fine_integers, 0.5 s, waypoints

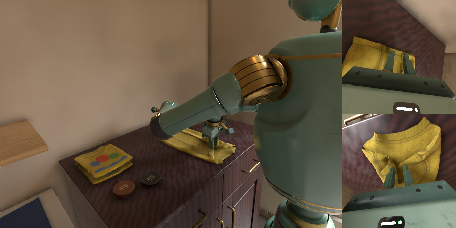R 344 163 35, 24 -13 -96, -39 90 -21, 22. L 646 287 31, 68 -10 -73, 36 -82 45, 22. Base. Camera -337 598 487, 89 -31 -35, -35 -93 -6
34438,16347,3524,-6212,28575,-2576,2152,64567,28669,3087,25597,7394,9624,2217,0,0,0

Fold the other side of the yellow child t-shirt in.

34356,16657,3574,-6217,28575,-2534,2152,64434,29074,3147,25661,7383,9647,2218,-1,-15,5
